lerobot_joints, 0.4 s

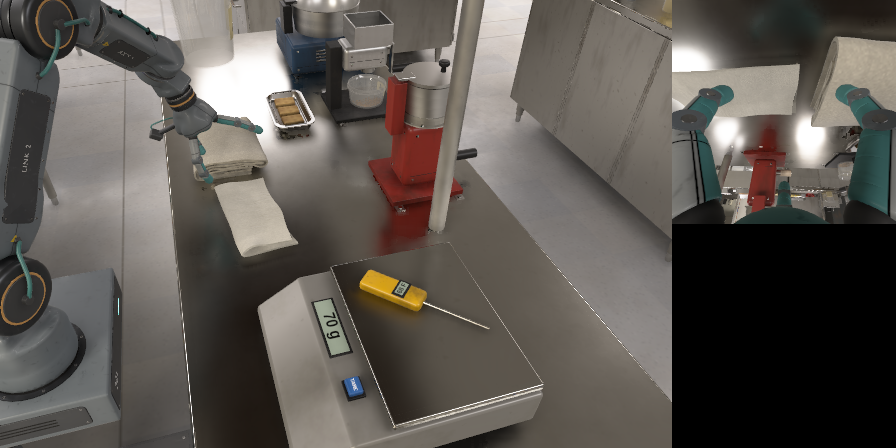R joints -55 31 99 -38 49 -2, 428 405 105, 34 -1 -94, 45 88 15, 142, tips 0 -69 147, 61 35 147, -95 55 129. Torso joints 531. Camera 397 -660 788, 21 73 -65, 96 -28 0
{"j1.pos": -55.1, "j2.pos": 30.7, "j3.pos": 99.1, "j4.pos": -37.7, "j5.pos": 48.9, "j6.pos": -2.1, "grip.pos": 100, "thumb_x.pos": 0.0, "thumb_y.pos": -69.4, "thumb_z.pos": 146.9, "index_x.pos": 61.5, "index_y.pos": 35.3, "index_z.pos": 146.8, "middle_x.pos": -95.3, "middle_y.pos": 55.4, "middle_z.pos": 128.7, "t1.pos": 531.1}

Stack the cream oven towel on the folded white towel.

{"j1.pos": -69.8, "j2.pos": 38.7, "j3.pos": 91.1, "j4.pos": -54.2, "j5.pos": 55.9, "j6.pos": 24.1, "grip.pos": 100, "thumb_x.pos": 0.0, "thumb_y.pos": -69.3, "thumb_z.pos": 146.9, "index_x.pos": 61.4, "index_y.pos": 35.9, "index_z.pos": 146.6, "middle_x.pos": -94.9, "middle_y.pos": 55.1, "middle_z.pos": 129.1, "t1.pos": 531.1}
